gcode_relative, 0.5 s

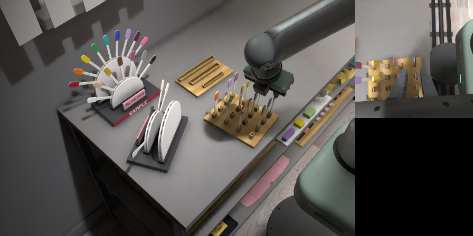R 306 100 151, 4 -47 -88, -100 -9 0, 22. Camera 21 716 793, 48 -44 -76, -71 -70 -4

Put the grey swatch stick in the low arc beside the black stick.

G91 G1 X0.2 Y1.5 Z-22.3
